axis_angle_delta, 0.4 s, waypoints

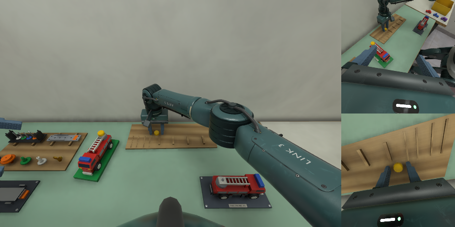R 559 65 25, 0 -1 -100, -1 100 -1, 43. L 290 335 278, 38 -73 -57, -90 -42 -6, 110. Base. Head 0 40. Camera 114 0 509, 77 0 -64, 0 -100 0

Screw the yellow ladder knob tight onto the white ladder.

right position: 0.0 0.0 0.0; rotation: 0.73 -0.15 -0.66 0.3; gripper: 1.4
base: 0.0 0.0 0.0
head: 0.1 0.0
